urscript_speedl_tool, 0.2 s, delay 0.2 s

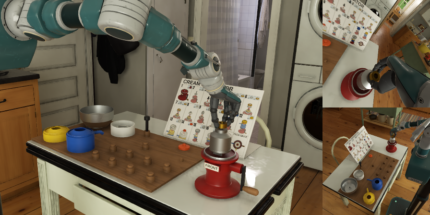R 199 327 986, 0 100 0, 79 0 61, 26, tips 15 28 124, 24 68 125, 6 70 125, -10 40 60, -21 40 55. Camera 1329, 0 27 96, 100 -2 0

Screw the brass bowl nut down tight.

speedl(in_tool([-0.006, 0.001, 0.005, 0.01, -0.01, 1.44]), a=5)
rq_move(225)
set_thumb([0.000, 0.000, 0.000])
set_index([-0.002, -0.004, -0.005])
set_middle([0.003, -0.005, -0.003])
set_ring([0.000, 0.005, -0.006])
set_little([-0.001, 0.003, -0.005])
